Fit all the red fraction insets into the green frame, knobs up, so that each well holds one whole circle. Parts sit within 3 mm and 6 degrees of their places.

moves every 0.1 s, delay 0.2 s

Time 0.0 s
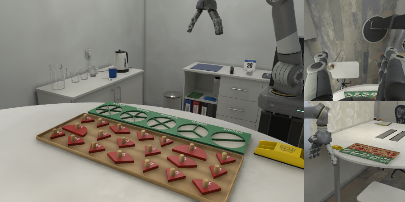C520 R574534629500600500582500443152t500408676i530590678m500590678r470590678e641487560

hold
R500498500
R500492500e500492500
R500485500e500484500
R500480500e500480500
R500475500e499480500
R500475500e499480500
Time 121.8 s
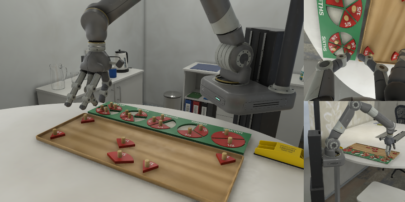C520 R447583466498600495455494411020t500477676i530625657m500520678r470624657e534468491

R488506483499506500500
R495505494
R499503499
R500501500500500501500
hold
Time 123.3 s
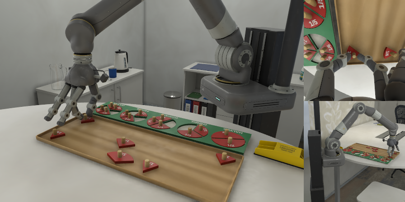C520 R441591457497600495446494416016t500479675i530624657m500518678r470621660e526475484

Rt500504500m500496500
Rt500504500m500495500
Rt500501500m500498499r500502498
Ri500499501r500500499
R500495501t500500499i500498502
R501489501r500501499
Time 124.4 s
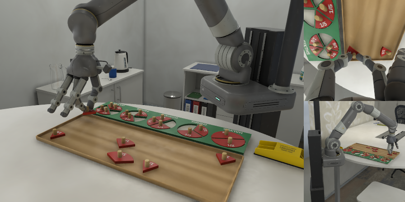C520 R447582459497600495454494411010t500482676i530622659m500515678r470621660e534468488

R558498521500472499500r500499501
R557500520501472499500
R552501518501475499500r500499500
R537504512500483498500
R519508506500491498500
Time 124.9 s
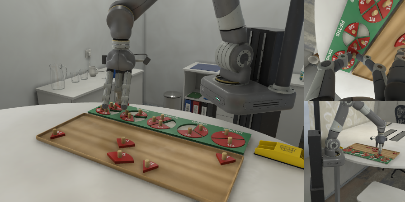C520 R477581470499600494504494400010t500482676i530622660m500515678r470621661e555456500

R506512502
R501514500r500505496
R500511500
R500506500
R500503500
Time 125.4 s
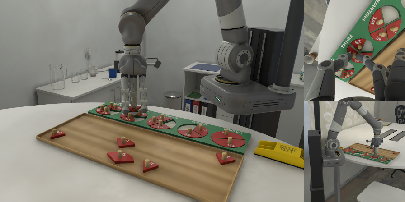C520 R482587471501600494512494401010t500482676i530622660m500515678r470618663e555457501

hold
Rm500499500
hold
hold
R500500500501499501500
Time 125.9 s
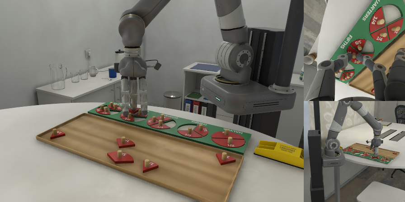C520 R482588471501600494512494401010t500482676i530622660m500515678r470621661e555457500

R500501500502499501500
R500502500502500501500
R500504500
R500504500m500498499
R500504500
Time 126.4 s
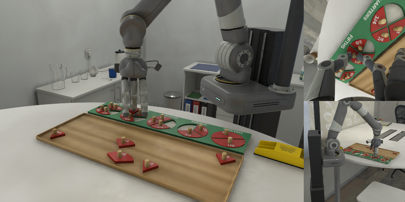C520 R482589471500600496512496401010t500482675i530622660m500515678r470621661e555457500

R500503500
R500502500
hold
hold
hold
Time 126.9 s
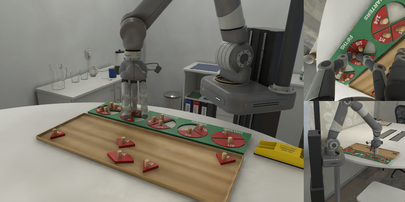C520 R482590471500600496512496401010t500482675i530622660m500515678r470621661e554457499

R500500500m500499500
Rt500501500m500499500
Rt500498500m500502500
Rt500497500m500503500
Rt500496500m500504500
Ri500501499m500504500r500501499
Ri500502498r500502498
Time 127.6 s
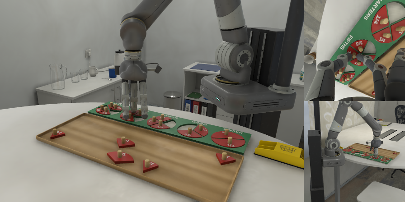C520 R482590471500600496512496401015t500479676i530622660m500517678r470621661e554457499

Rm500502500r500503497
R500498500i500503497r500504496
R500495500i500504496r500505496
R500490499i500505496
R500485498500501500500
R499486486500505500500r500502498
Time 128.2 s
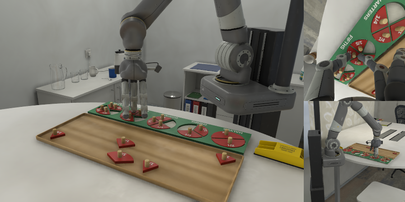C520 R482589471500600496512496401019t500478676i530621661m500520678r470621660e555457500

R498491468500510500500i500501499
R496496451500515499500
R495499441499519499500
R495500437499521500500
R496500436499521500500e488511469
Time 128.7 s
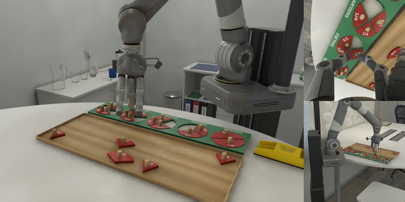C520 R481583455499600496493496400019t500478676i530625657m500520678r470624657e552458494

R497500438498520500500
R496501442498519501500
R497503456499515501500
R498505476499508501500
R499505490499503501500
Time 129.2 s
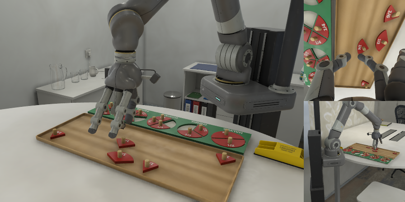C520 R479584421498600495456495410020t500478676i530625657m500520678r470624657e546465477

R499503498
R499502501499500500500
R500501501
hold
hold
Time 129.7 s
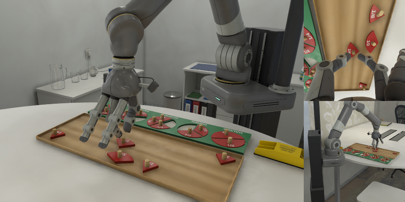C520 R478586417497600495451494413020t500478676i530625657m500520678r470624657e545467475

hold
R500504500
R500509500m500499500
R501511501t500501500i500498502m500498499r500498502
R500511501t500502500i500500499m500498500r500500499
R500508500t500501500i500498501r500498501
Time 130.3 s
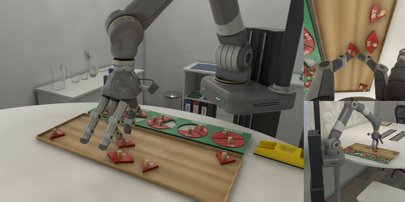C520 R479588417497600495451494413019t500478676i530625657m500520678r470624657e544467475

R500504500t500503500i500500499m500498500r500501499
Rt500504500m500495500
Rt500504500
Rt500504500m500495500
Rt500504500m500495500
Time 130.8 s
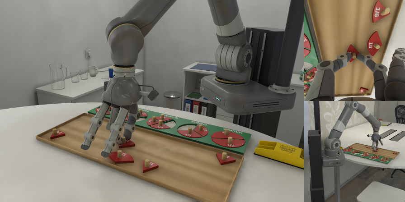C520 R479591417497600495451494413012t500481676i530619662m500516678r470625657e544468474

Rt500501500i500505496m500498499r500498502
Ri500503497r500496503
R500495500i500502498r500495504
R500489500r500496503
R502481502500502500500r500498502
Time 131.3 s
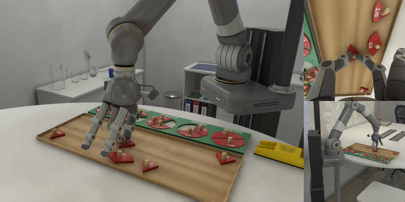C520 R479591417497600495451494413010t500482676i530620661m500515678r470622659e544468474

R507477507500507500500
R518482517500517500500
R529490526500528500500
R536496533500535500500
R539498535500537500500
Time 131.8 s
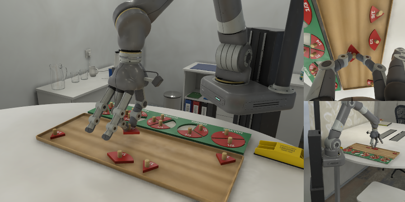C520 R486581424495600495430493428010t500482676i530617663m500515678r470619662e554461482

R539500536500538499500
R538500536501538499500
R537500534501536499500
R534501530501533499500
R523504521501522499500
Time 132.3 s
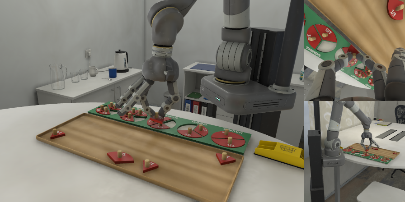C520 R507581444493600499400493493010t500482676i530617663m500515678r470619662e571454498

R512507511501511499500
R504512504501505499500
R500514501
R500511500
R500506499
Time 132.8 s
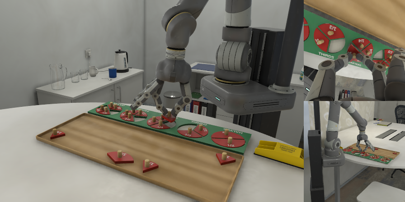C520 R514586450494600501402494517010t500482676i530617663m500515678r470619662e573453501

hold
hold
hold
R500501500500499499500
R501502499499499498500
hold
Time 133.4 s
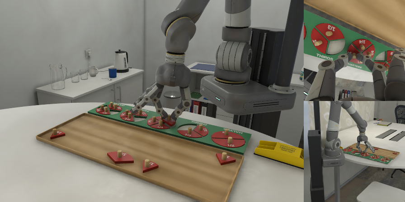C520 R514588450495600501401495516010t500482676i530617663m500515678r470619662e572453499

R500501500
R500503501
R500504501
R500503500
R500502500t500501499i500503497r500499501
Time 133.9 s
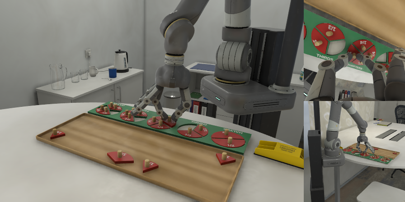C520 R514589450496600500401496515010t500482676i530617663m500515678r470619662e571453499

Rt500502499
Ri500504497r500499500
Rr500501499
Rr500501499
Rr500501500
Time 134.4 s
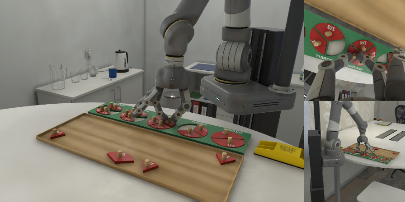C520 R514590450496600500401496515009t500482676i530618663m500515678r470618663e571454498

Rr500499501
hold
R500499501r500500499
hold
Rr500500499
R500501500
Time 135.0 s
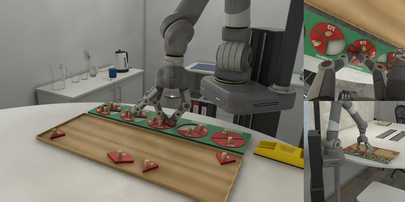C520 R514590450496600500401496515009t500482676i530620661m500515678r470618662e571454498

hold
R500500500
hold
hold
R500497500
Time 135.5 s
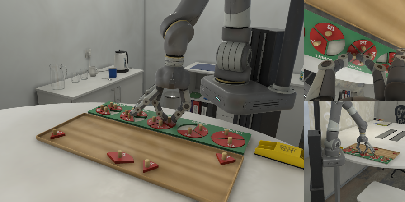C520 R514590450496600500401496515009t500482676i530620661m500515678r470618662e571454498

R500494500
R500494500
R500495500
R500497500
hold
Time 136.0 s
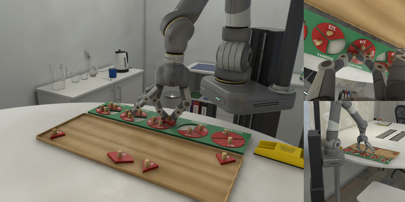C520 R514587450496600500401496515009t500482676i530620661m500515678r470618662e572453500

hold
R500500499503500501500
R499501498504500502500
R499504498503500502500
R500505499
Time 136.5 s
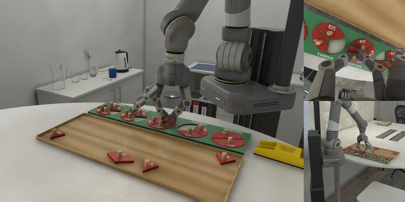C520 R514587450495600503401494515009t500482676i530620661m500515678r470618662e572453499

R500505500
R500505501
R500504501
hold
hold
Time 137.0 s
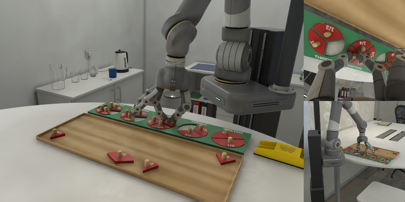C520 R514590449494600505401493515009t500482676i530620661m500515678r470618662e571454497

R500500500
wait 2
Rt500501500r500500501
Rm500499500r500500501
Rt500499500i500501500m500501500r500499500
Rt500498500i500501500m500502500r500499500
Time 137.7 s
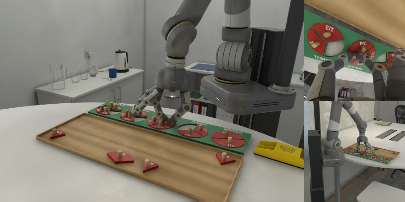C520 R514590449494600505401493515009t500482676i530620661m500515678r470618662e571454496

Rt500496500m500504500
Rt500496500m500504500
Ri500501499m500504500r500503498
Ri500502498r500505496
Ri500503497
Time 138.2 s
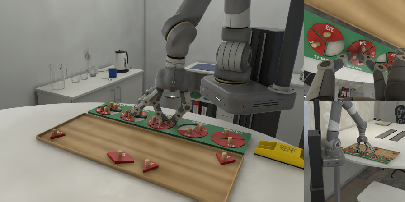C520 R514590449494600505401493515016t500479676i530621661m500518678r470617662e571454496

R500497500i500504496r500504497
R500492500i500505496r500503498
R499487499500499500500
R497485496500497500500r500501499
R488488483500488500500
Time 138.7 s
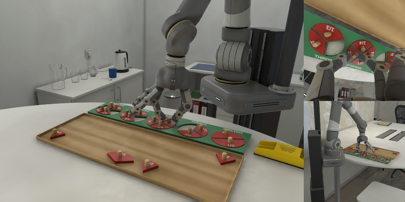C520 R514588449494600504401493515020t500478676i530622660m500520678r470624657e572453499

R478493470500478499500
R471498460500472499500
R467500454499468500500
R467500453498466500500
R467500453498465500500
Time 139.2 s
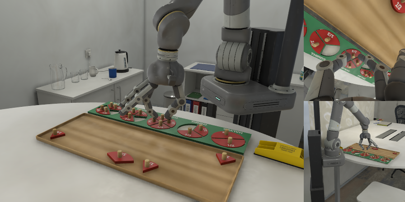C520 R504583434494600502403494479020t500478676i530625657m500520678r470624657e564457487

R466500453499466500500
R465500453499466500500
R467501455498468499500e470523474
R471502461498472499500
R482504474499481500500
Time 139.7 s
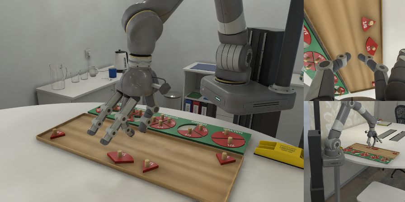C520 R487583410495600497432495427020t500478676i530625657m500520678r470624657e550465474

R492506488499491501500
R498504497
R500502500
R500501500
hold
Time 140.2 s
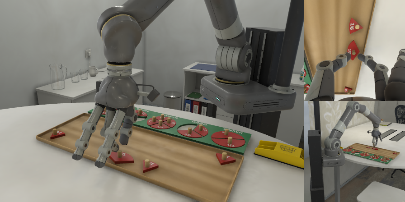C520 R478585398498600495457494410020t500478676i530625657m500521678r470624657e541473467

hold
hold
R500504500
R499509500t500501500
R499511500t500502499i500498502m500497499r500498502
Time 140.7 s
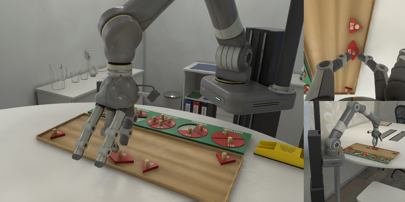C520 R478586398497600495457494410020t500478676i530625657m500521678r470624657e540473466

R500510501t500502500i500500499m500498500r500501500
R501507501t500502499i500499501m500497499r500498502
R500504500t500503500i500501499m500498500r500501500
Rt500504500m500496500
R500501500
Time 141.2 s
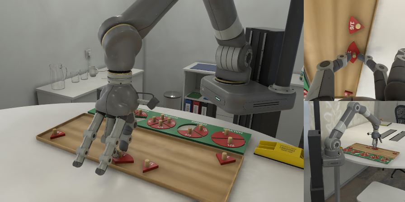C520 R478591398497600495457494410016t500479676i530622659m500519678r470625657e539475465

Rt500504500i500502498m500496500
Rt500504500m500499500
Rt500501499i500500499m500498499r500498502
R500499500i500499500r500496504
R500495500i500499501r500495504
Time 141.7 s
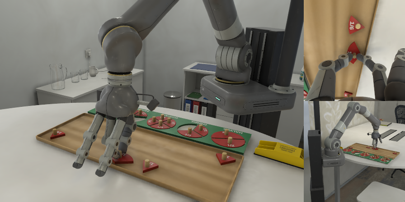C520 R478591398497600495457494410009t500483676i530622659m500516678r470624657e539475465

R500489501t500501500m500497499r500497502
R503481503500498500500i500502498r500499501
R508476507500496500500
R520481518500489500500
R533490529500482500500i500497502
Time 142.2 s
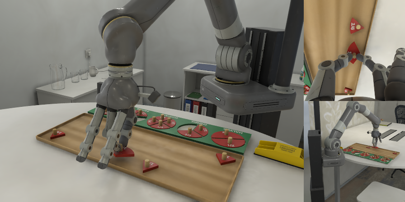C520 R479585399497600494459494409010t500482676i530620662m500515678r470617664e541473467

R541496536500478500500
R544498539501476499500
R545500539501475499500
R545500539501475499500
R546500539501476499500
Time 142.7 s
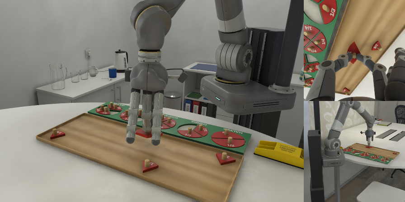C520 R502581419499600493501493400009t500482676i530617663m500515678r470620661e556459487

R545500539501476499500
R543500537501476499500
R539501534501479499500
R527504523501486499500
R514507512501492499500
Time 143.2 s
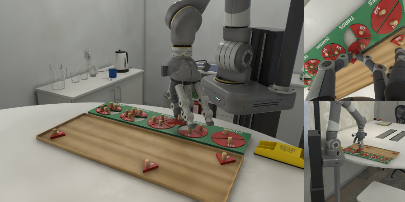C520 R526581440502600494545494411009t500482676i530617663m500515678r470620661e576453503

R505511504
R501514500
R500511500
R500506500
R500502500
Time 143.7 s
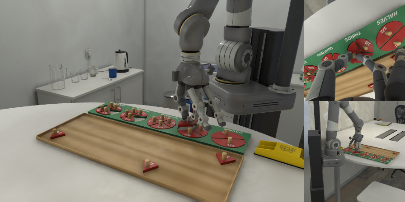C520 R530587443503600495551494414009t500482676i530617663m500515678r470620661e576453503

hold
hold
R499501500501500501500
R499502500501500502500
R500502500
R500503500
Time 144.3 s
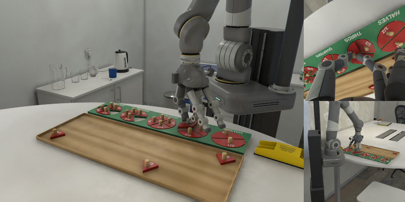C520 R529588443502600496551495414009t500482676i530617663m500515678r470620661e575453502

R500504500
R500504500
R500503500
R500502500
hold
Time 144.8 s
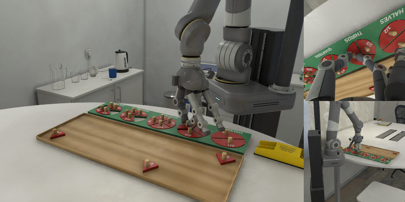C520 R529590443501600496551496414009t500482676i530617663m500515678r470620661e574453501

hold
Rt500502499m500499500
hold
hold
Rt500501500m500499500
